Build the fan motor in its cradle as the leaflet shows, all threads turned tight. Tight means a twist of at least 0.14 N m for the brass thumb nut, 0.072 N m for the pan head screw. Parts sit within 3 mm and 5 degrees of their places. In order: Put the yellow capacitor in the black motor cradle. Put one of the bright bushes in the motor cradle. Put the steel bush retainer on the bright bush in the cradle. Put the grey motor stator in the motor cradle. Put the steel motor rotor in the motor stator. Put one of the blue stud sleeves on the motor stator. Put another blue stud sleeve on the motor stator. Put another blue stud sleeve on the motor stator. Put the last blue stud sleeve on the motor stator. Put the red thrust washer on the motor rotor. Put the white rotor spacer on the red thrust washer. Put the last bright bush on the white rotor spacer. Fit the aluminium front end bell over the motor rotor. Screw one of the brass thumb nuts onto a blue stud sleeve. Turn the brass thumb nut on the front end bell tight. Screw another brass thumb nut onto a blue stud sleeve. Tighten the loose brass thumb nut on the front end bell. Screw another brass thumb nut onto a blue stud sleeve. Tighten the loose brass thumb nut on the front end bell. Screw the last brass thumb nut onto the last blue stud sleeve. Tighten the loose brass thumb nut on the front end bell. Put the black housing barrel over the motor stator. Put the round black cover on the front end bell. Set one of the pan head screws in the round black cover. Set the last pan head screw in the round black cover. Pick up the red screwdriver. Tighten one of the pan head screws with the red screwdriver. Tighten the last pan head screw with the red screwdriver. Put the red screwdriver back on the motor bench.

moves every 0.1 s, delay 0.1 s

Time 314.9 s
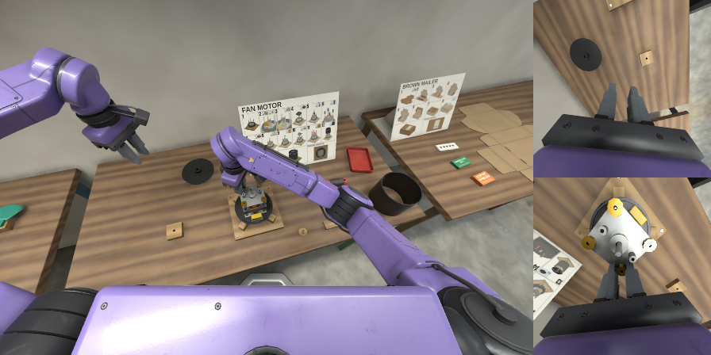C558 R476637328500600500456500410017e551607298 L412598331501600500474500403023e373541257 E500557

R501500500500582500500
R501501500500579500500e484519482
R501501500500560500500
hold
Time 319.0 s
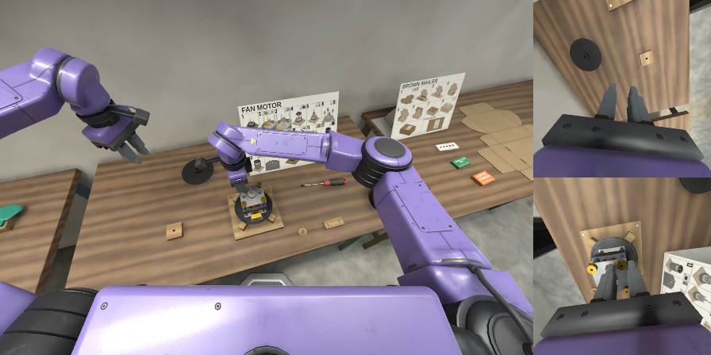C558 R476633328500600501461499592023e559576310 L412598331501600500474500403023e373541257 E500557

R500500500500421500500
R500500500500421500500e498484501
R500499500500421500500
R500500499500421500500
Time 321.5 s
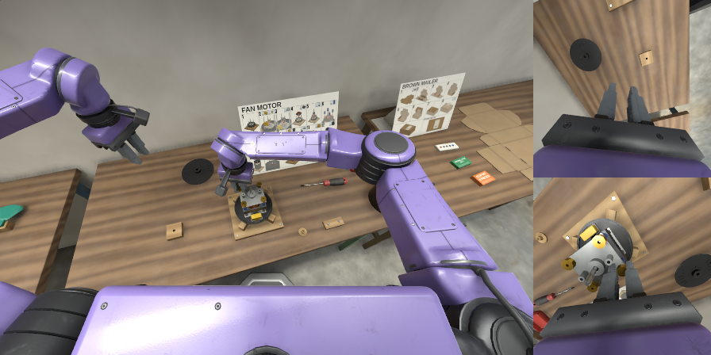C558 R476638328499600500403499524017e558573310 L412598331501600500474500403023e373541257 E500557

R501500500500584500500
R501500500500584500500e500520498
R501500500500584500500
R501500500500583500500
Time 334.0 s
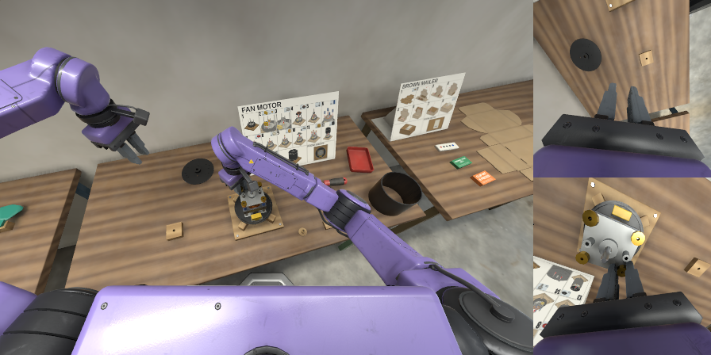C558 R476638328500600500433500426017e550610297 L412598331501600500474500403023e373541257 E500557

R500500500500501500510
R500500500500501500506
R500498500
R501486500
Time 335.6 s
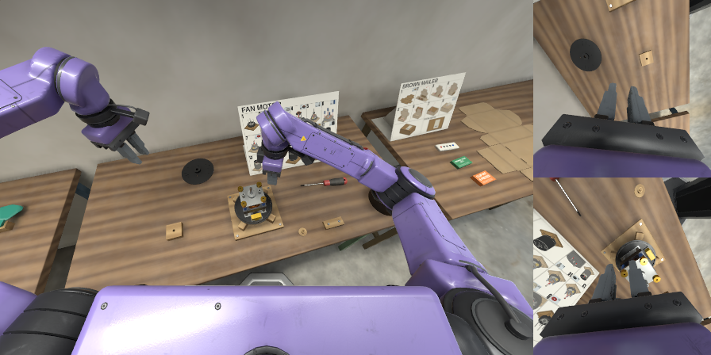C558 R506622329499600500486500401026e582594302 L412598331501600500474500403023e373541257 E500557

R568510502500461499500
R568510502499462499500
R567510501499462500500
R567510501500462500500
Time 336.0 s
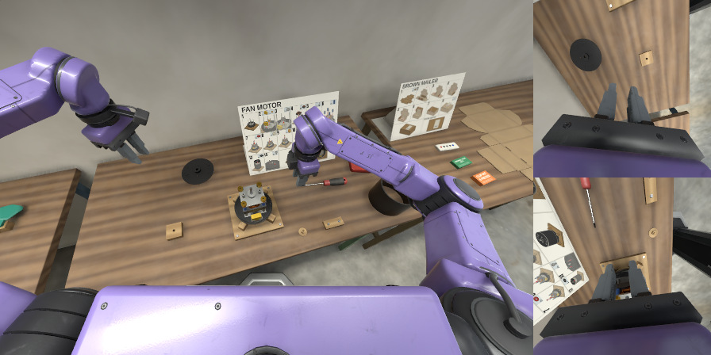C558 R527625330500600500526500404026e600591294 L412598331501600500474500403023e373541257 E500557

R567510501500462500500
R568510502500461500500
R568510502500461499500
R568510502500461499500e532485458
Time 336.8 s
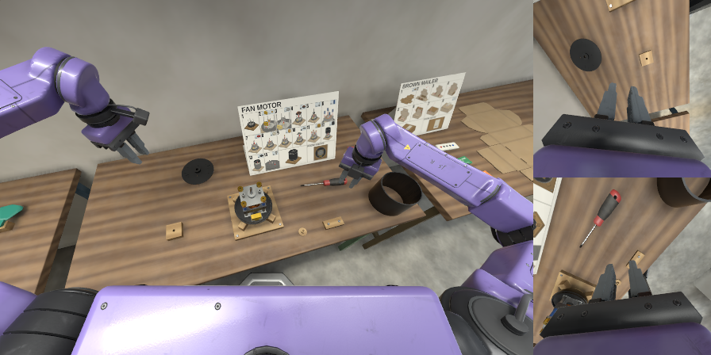C558 R568632331500600500588500453026e624582269 L412598331501600500474500403023e373541257 E500557

R568510502500461500500
R567510502500461500500
R567510502500462500500
R563514501500464499500
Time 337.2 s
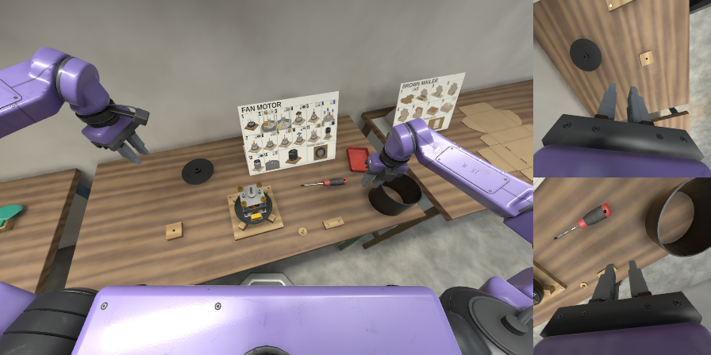C558 R588635332500600500600500492026e629576259 L412598331501600500474500403023e373541257 E500557

R556519501500468499500
R542526500500476499500
R527530500500484500500
R514524500
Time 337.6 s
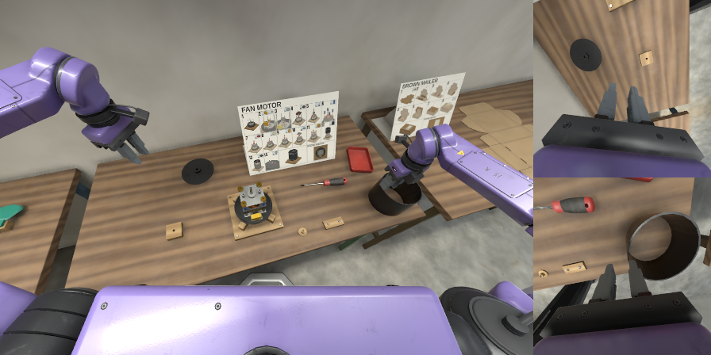C558 R606640333500600500596500526026e631574253 L412598331501600500474500403023e372541257 E500557

hold
hold
hold
hold
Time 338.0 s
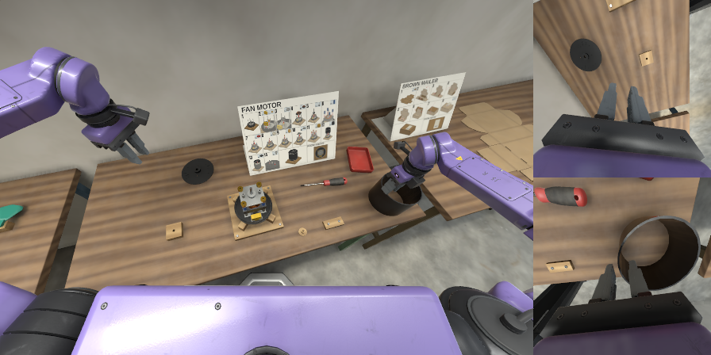C558 R610646332500600500594500533026e631575253 L412598331501600500474500403023e372541257 E500557

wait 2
R497504497
R495508495
R495516495
R497521497
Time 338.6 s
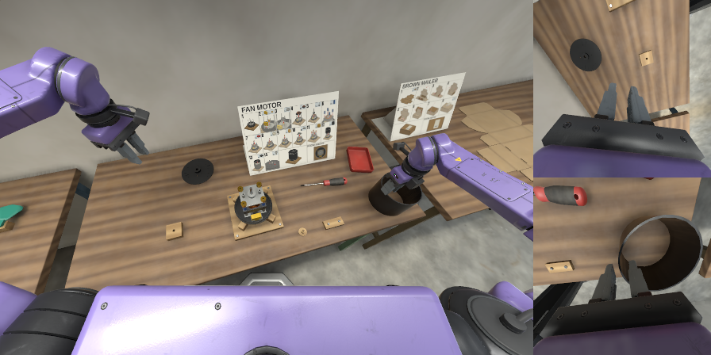C558 R609647332500600500594500533026e631575253 L412598331500600500474500403023e373541257 E500557

R499525498
R500525500
R500521499
R500515500
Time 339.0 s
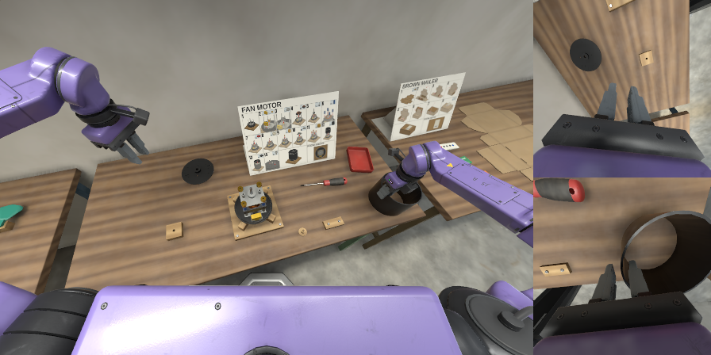C558 R608654331500600500594500533026e631576254 L412598331500600500474500403023e373541257 E500557

R499508500
hold
hold
hold
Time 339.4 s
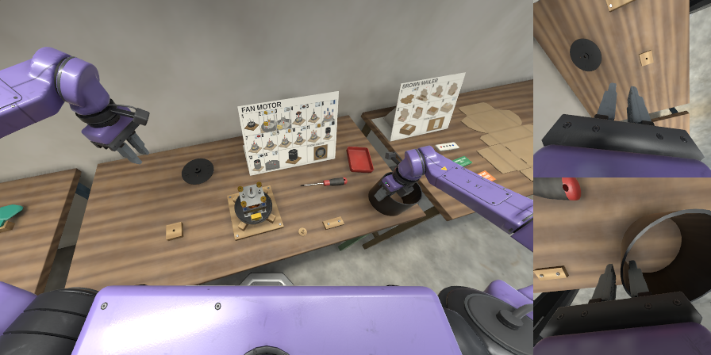C558 R608658331500600500594500533026e630577254 L412598331501600500474500403023e373541257 E500557

hold
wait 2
R500500500500500500474
hold
hold
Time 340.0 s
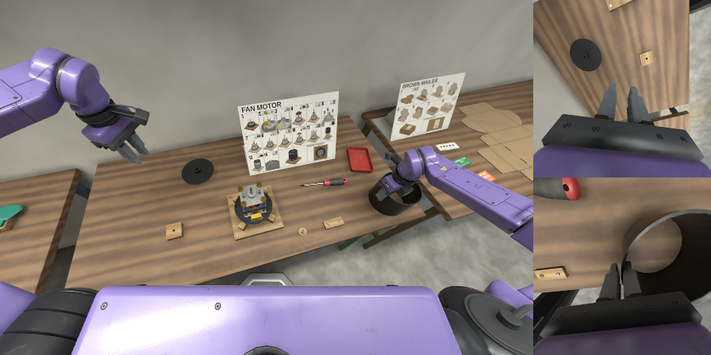C558 R608658331500600500594500533007e630577254 L412598331501600500474500403023e373541257 E500557

hold
R500492500 L501506504500500500518
R498478500 L502518511
R490464499 L503533521500500500511
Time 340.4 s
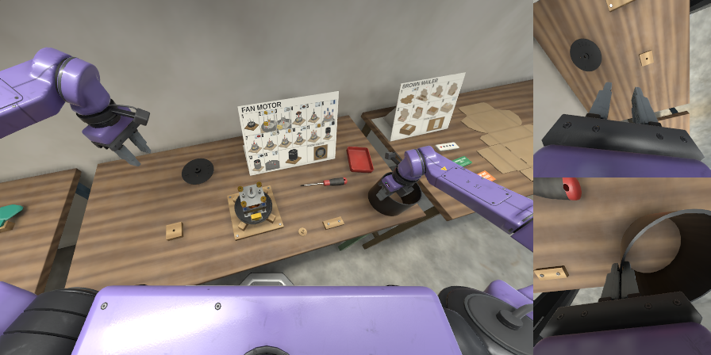C558 R608657331500600500594500533007e630577254 L412598332501600500474500403041e373541257 E500557

R476456498 L504546530
R459456497500501499500e499499502 L504556536
R445461495 L505561540
R434466494 L506564541
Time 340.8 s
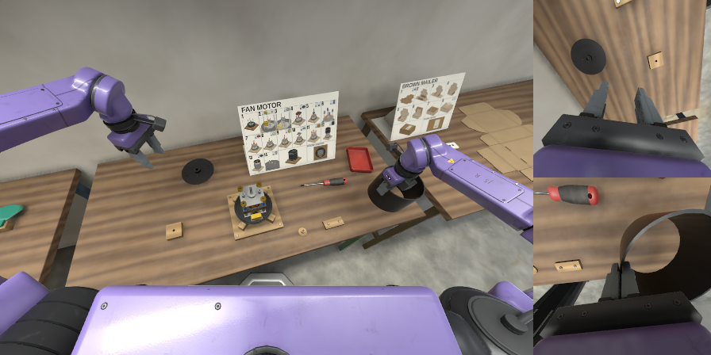C558 R601644331500600500594500533007e631575253 L413612340500600499474499403048e375541265 E500557

R430470494500501500500 L506565542
R427471494 L507565541501500500500
R427472493501501500500 L507564541
R426472493 L506564541
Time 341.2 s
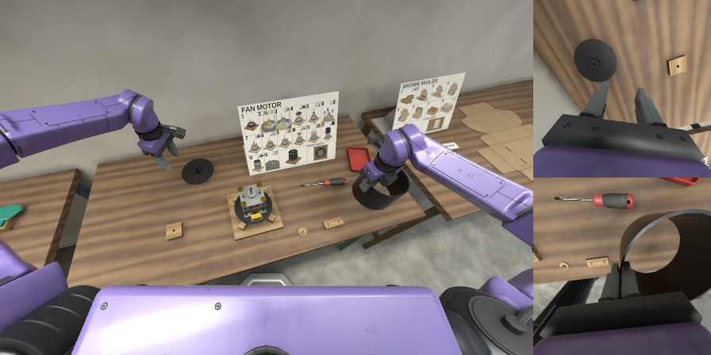C558 R580635329501600500595499532007e629577259 L415631353500600499474499403048e382545280 E500557

R426472493e478511544 L506564542
R426472493500501500500 L506565541
R426472493 L506565540
R426472493500501500500 L506562533
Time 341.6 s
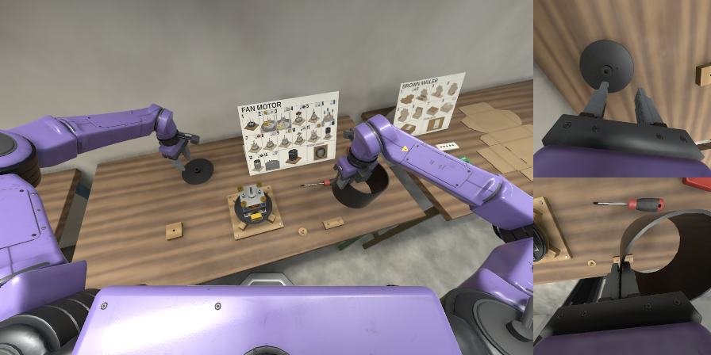C558 R557627327501600501595499531007e623580272 L417651365500600499474499403048e392555294 E500557

R426472492 L504555523
R426472493500501499500 L503541513
R427471492 L501525506
R426471492e442493546
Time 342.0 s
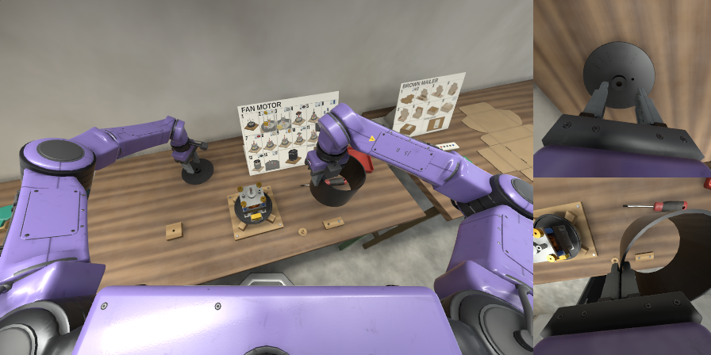C558 R535618324502600500595498530007e611580288 L418667372500600499474499403048e401569301 E500557

R427471492501501500500
R426472492
R427472492
R427473492
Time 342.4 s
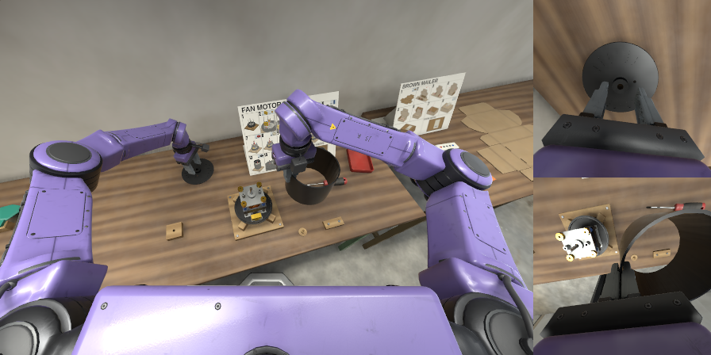C558 R512610323502600501596498529007e593577302 L419669373500600500474500403048e403571302 E500557

R427474493500501500500
R429482493
R431496493
R437516493501501500500
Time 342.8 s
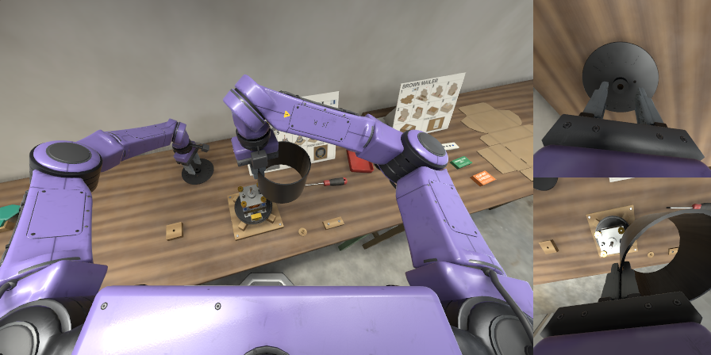C558 R490603320503600500596497528007e572572309 L419669373500600500474500403048e403571302 E500557

R444537494
R456554495e459534495
R468565497e472543492
R480567498
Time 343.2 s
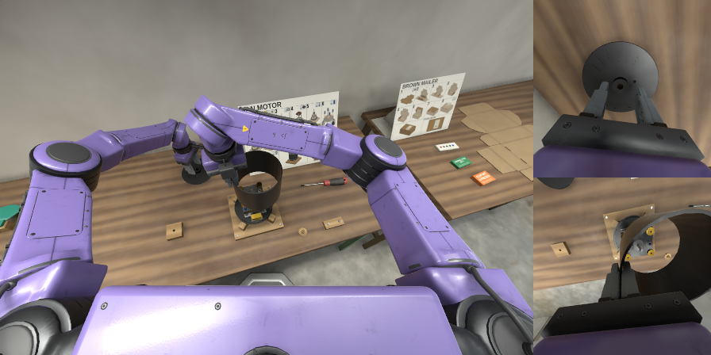C558 R474613319503600501596497527007e555575310 L419669373500600500474500403048e403571302 E500557

R489561499
R495547499
R499528499
hold
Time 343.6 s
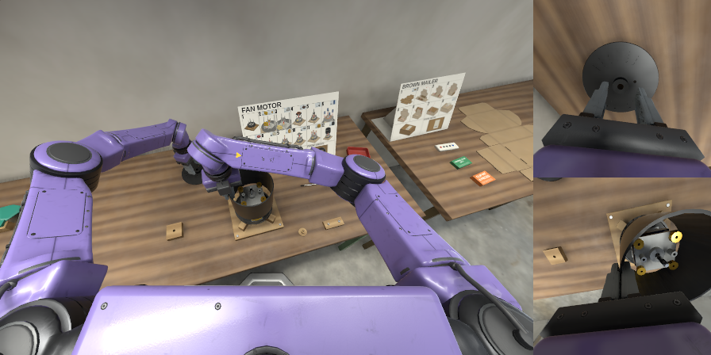C558 R469631318503600501596497527007e550587307 L419669373500600500474500403048e403571302 E500557

R501505500
R500501500500500499500
R500500500
hold
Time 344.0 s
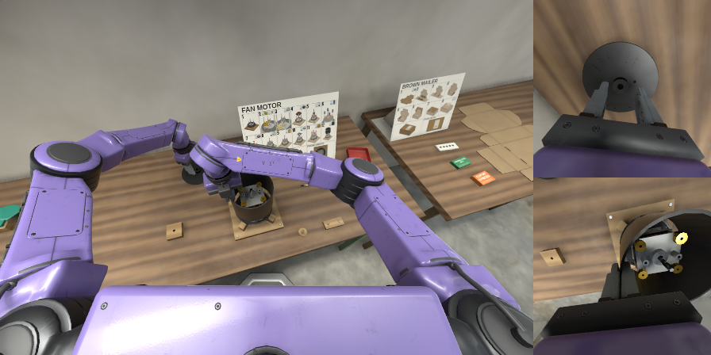C558 R469633318503600501596497527007e551589307 L419669373500600500474500403048e403571302 E500557

hold
R501506501499500500500 L502503501
R502513501 L503507502
R502518501 L504512502500500501500
R501518501499500500500 L503514502
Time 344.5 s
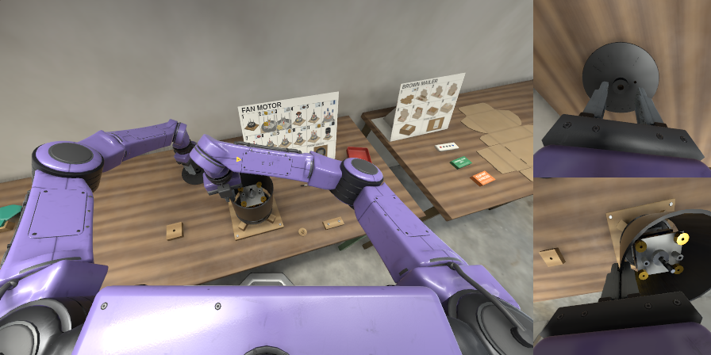C558 R469634319503600500596497527007e550590307 L419670373500600500474500403048e403572303 E500557

R501515500 L501513501
R500512499 L500511500
R500509499
R500506500
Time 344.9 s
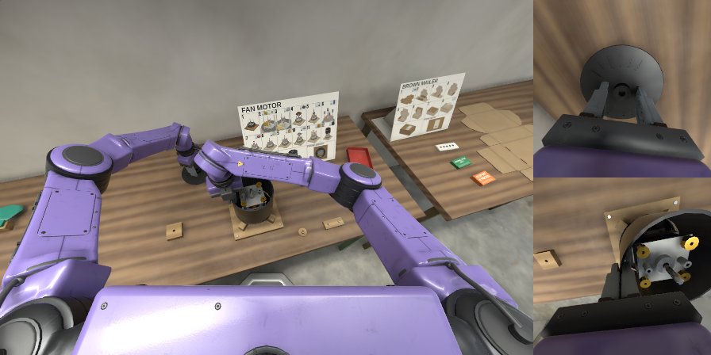C558 R470640319503600499596498527007e551593305 L419674373499600500474500403048e405575303 E500557

R500506500
R500505500
hold
R501505500
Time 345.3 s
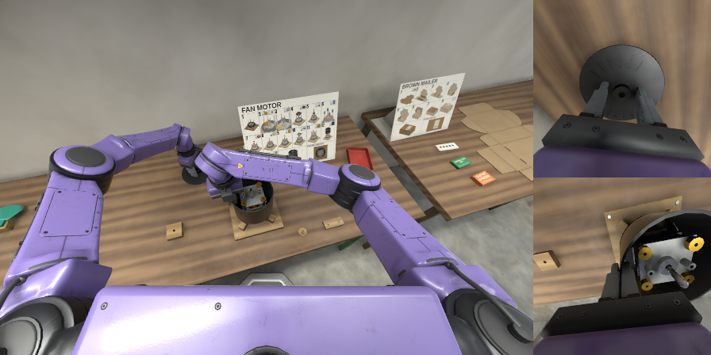C558 R469641319503600500596498527007e551594306 L419674374499600500474500403048e406575304 E500557

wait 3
R501502500
R501498500
R500495500
R500493500
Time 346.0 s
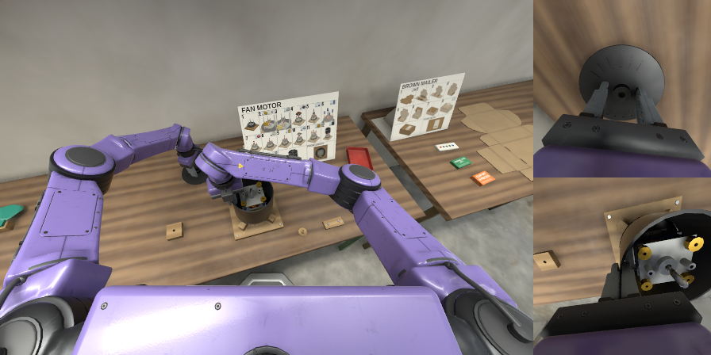C558 R470641319502600500596498527007e551594305 L419674374499600500474500403048e406575304 E500557

R500492500
hold
hold
hold
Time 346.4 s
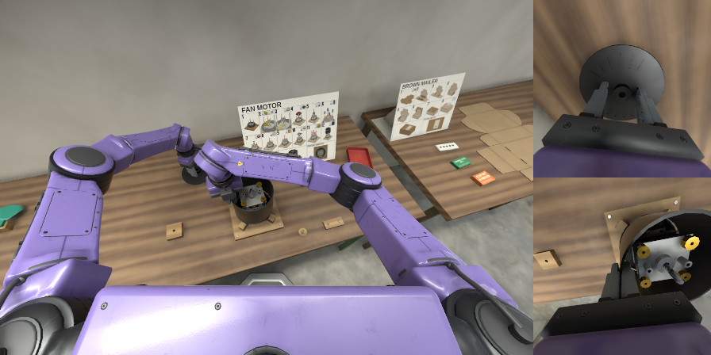C558 R470639319503600499596498527007e551593306 L419674374499600500474500403048e406575303 E500557

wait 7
R500500499
R500501498
R500503498
R500505499
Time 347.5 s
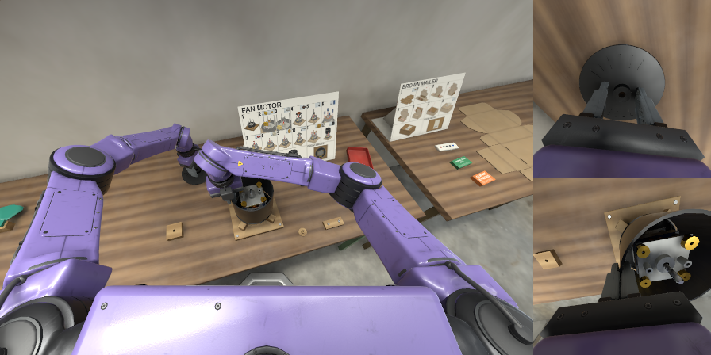C558 R470639319503600499596498527007e551592306 L419675373499600500474500403048e406575303 E500557

R501506499
R501506500
R501506500
R500505500
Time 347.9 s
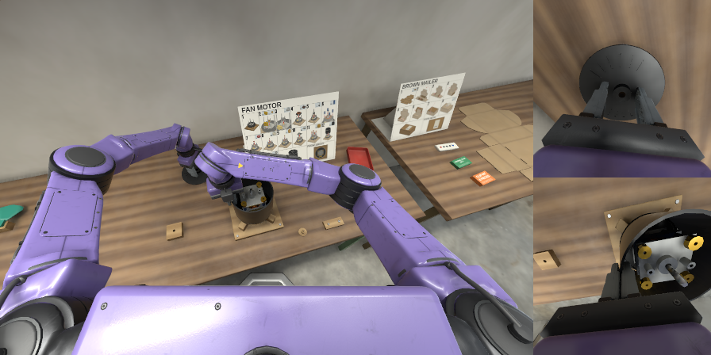C558 R470641318503600499596498527007e551593305 L419675373499600500474500403048e406575303 E500557

R500505500
hold
hold
R501502500
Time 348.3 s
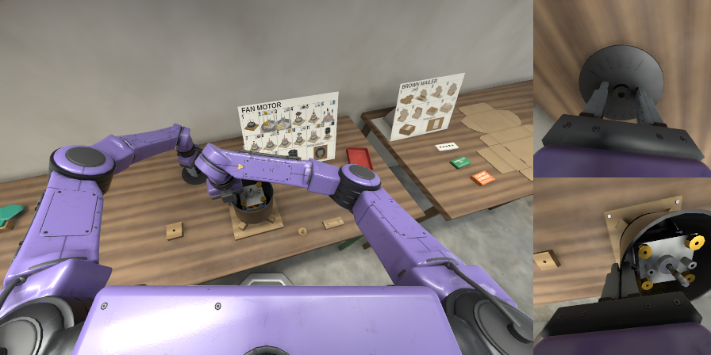C558 R469641319502600500596498527007e551594306 L419674374499600500474500403048e406575304 E500557

R501498500
R501495500
R500493500
R500493500
hold
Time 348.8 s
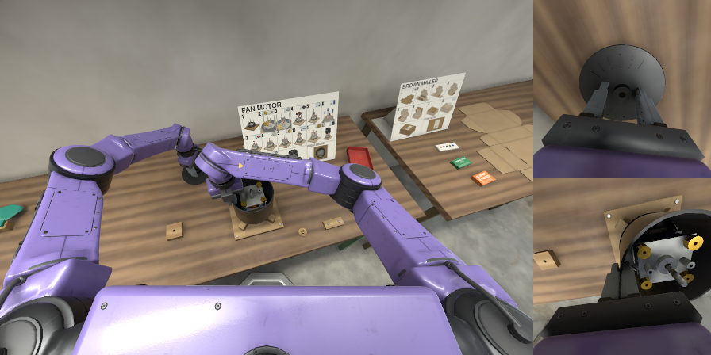C558 R470640318503600499596498527007e551593305 L419675373499600500474500403048e406575303 E500557

hold
hold
hold
hold
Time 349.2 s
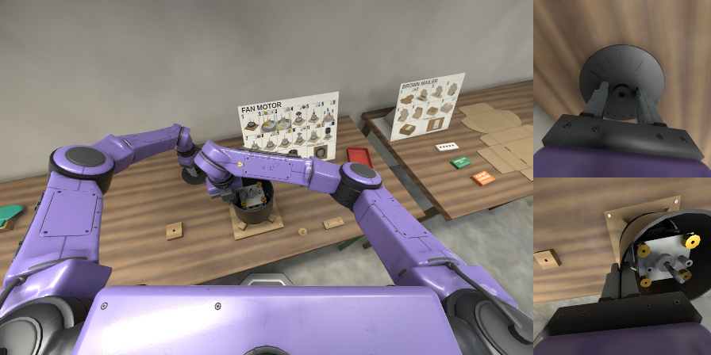C558 R470639318503600499596498527007e551593306 L419674374499600500474500403048e406575303 E500557

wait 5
R500499501
R500500502499500500500
R500501502
R500504501
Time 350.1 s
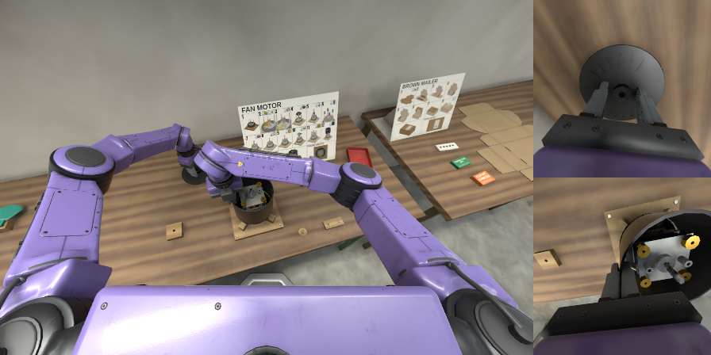C558 R470639319503600499596498527007e551592306 L419674373499600500474500403048e406575303 E500557

R500505500
R500506500
R500506500
R500506500
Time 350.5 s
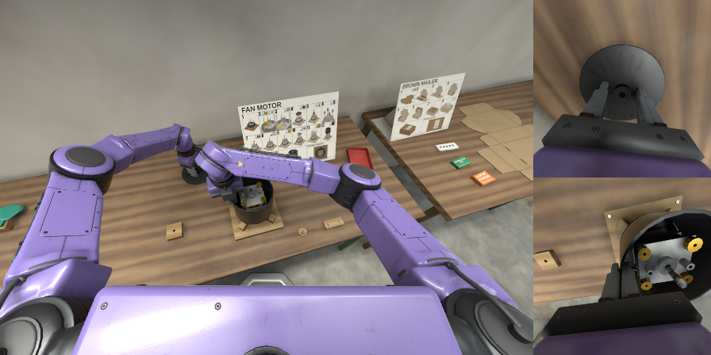C558 R469641319502600498596498527007e551593305 L419675373499600500474500403048e406575303 E500557

hold
hold
hold
hold
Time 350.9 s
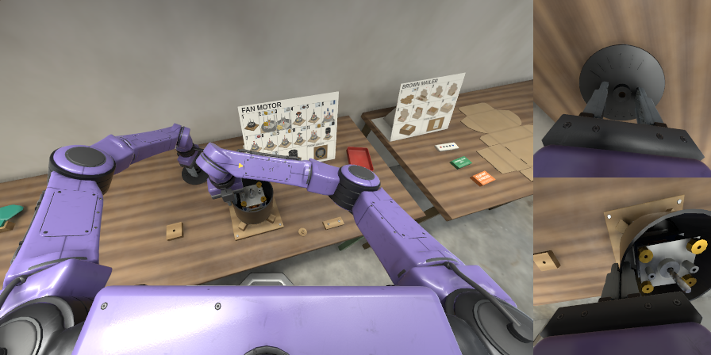C558 R469642319502600498596498527007e551594305 L419674373499600500474500403048e406575303 E500557

hold
hold
R501500499
hold
hold
R500500499500501500500
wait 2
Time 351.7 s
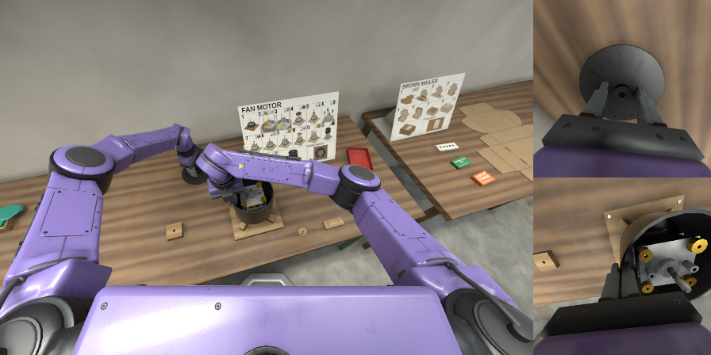C558 R470642319502600499596498527007e551594305 L419674373499600500474500403048e406575303 E500557

hold
R501501499
R501503499
hold
hold
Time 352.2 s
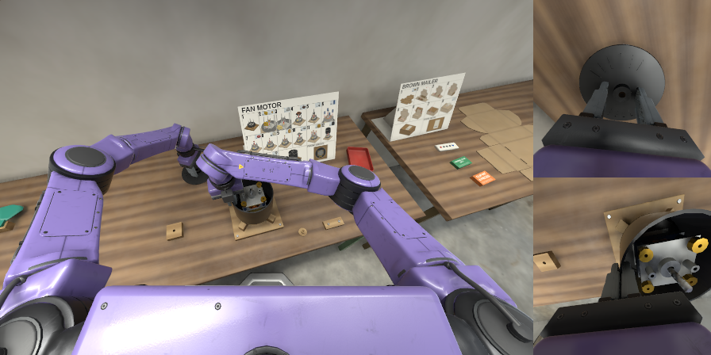C558 R469642319502600499596498527007e551594305 L419675373499600500474500403048e406575303 E500557

hold
R500503500499500500510 L500501500500500500460
R500503500499500500509 L500501500500500500460
L500500500500500500460
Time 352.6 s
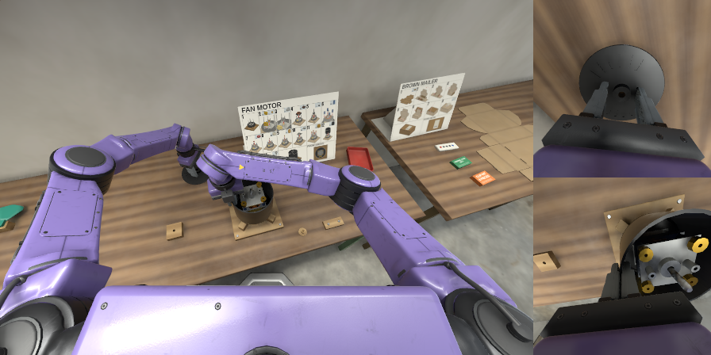C558 R469643319502600500596498527012e551595305 L419674374499600500474500403040e406575304 E500557

L500500500
R500497500 L500498500
R501485500 L501486498500498500500
R501470500 L504472495500495500500
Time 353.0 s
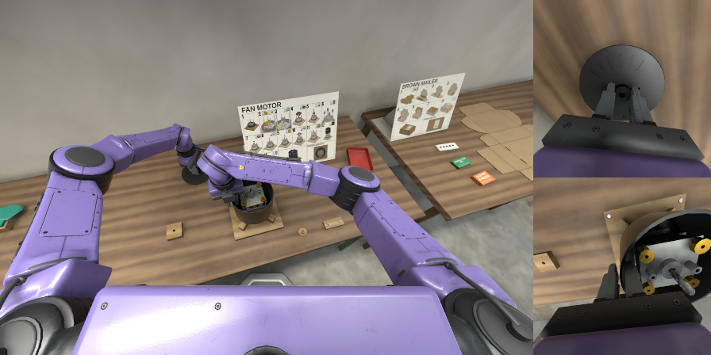C558 R469643319502600499596499527016e551595305 L419675373499600500474500403027e406575303 E500557

R506454499500499500500 L510460486500485500500
R513444498500498500500 L516454476500475499500
R526445497500497500500e523472510 L522454467500466499500
R539453496500495500511e536480507 L525456463500461500500
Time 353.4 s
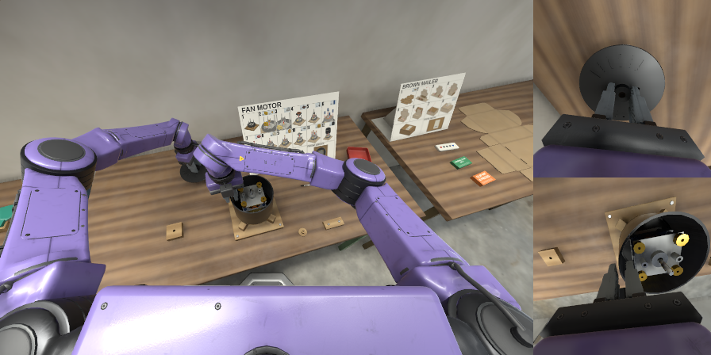C558 R471632318502600499596499527016e552589307 L422665370499600500485500401027e401567301 E500557

R552472494500494500500e549489503 L527458461500459500500
R562489493500492500500e561499497 L527459460499458500500
R569503493500492500500e568504491 L527459460499458499500
R573512492500491500500 L527460459499457499500
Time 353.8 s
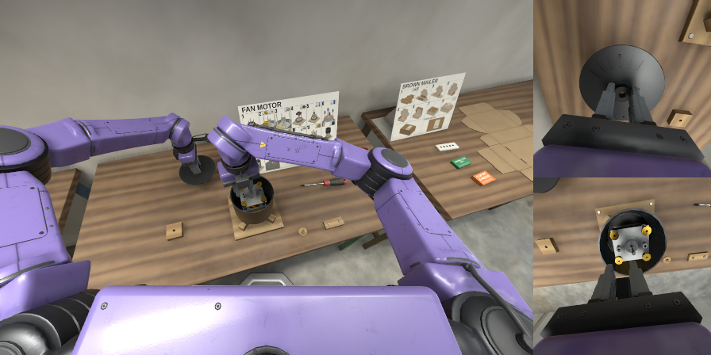C558 R484621317501600499594499533027e565583309 L429652359500600501526501404027e394555295 E500557

R574519491500491500500 L527460459499457500500
R573525491500491500500 L527460460500457500500
R572531491499491500500 L527460460500457500500
R570536491499491500500 L526460460500457500500
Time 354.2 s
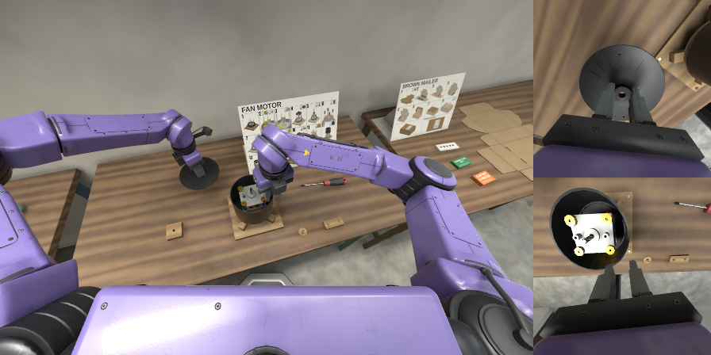C558 R506625315500600500591500541027e587586303 L437640347500600501566501424027e390546289 E500557

R567541491499492500500 L526460460499457500500
R564544492500492500500 L526460461499458500500
R562546492500493499500e550507449 L524463464499462500500
R562547492500492499500e545504447 L521469469499467500500e499483487
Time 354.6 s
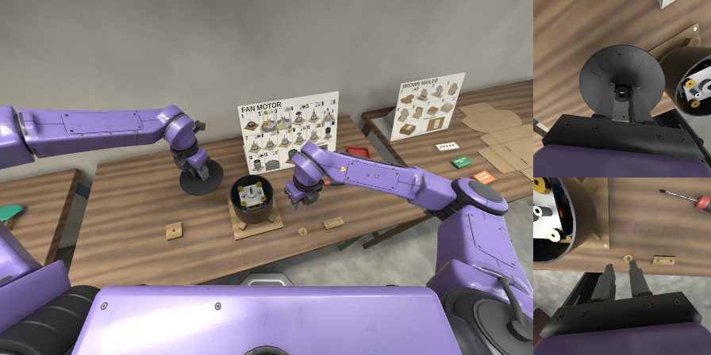C558 R526637313500600499587501549027e607589290 L445627335500600501592501460027e387540283 E500557

R562548492500492500500 L514479478499477500500
R561548492500492500500 L508488488
R558547493501493500500 L503495495
R552546494501494500500
